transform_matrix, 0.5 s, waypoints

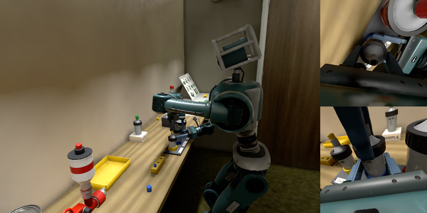R 363 -72 63, 92 35 -15, 36 -93 0, 53. L 367 -70 108, 0 0 -100, -95 -31 0, 63. Base. Camera 66 1090 606, 32 -91 -28, -95 -32 -5
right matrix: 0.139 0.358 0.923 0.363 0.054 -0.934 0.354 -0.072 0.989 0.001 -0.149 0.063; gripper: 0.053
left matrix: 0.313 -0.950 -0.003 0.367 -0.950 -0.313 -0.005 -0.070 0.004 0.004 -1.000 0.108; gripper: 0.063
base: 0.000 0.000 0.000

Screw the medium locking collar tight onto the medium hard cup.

right matrix: 0.137 0.390 0.910 0.362 0.061 -0.921 0.386 -0.071 0.989 0.003 -0.151 0.063; gripper: 0.071
left matrix: 0.308 -0.952 -0.002 0.367 -0.952 -0.308 -0.004 -0.070 0.003 0.003 -1.000 0.108; gripper: 0.058
